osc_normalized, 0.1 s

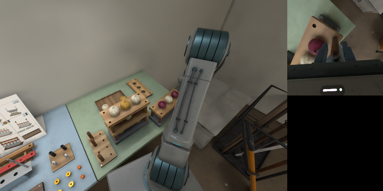R 424 -377 189, 0 0 -100, -54 -84 0, 36. Base. Camera -4 117 771, 62 -28 -73, -41 -91 0

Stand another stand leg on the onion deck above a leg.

[-0.001, 0.000, 0.044, 0.000, 0.000, 0.000, 0.35, 0.000, 0.000, 0.000]
